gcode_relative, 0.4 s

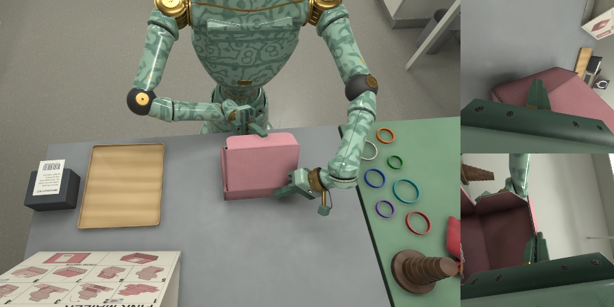R 508 14 178, 76 43 49, -54 -2 84, 2. L 649 62 66, 0 -70 -71, -16 -70 69, 0. Base. Camera 926 -115 911, -45 4 -89, 6 100 2

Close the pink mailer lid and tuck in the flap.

T1 G91 G1 X-0.8 Y-0.1 Z-0.3 A0.2 B-0.4 C0.0 S30.2
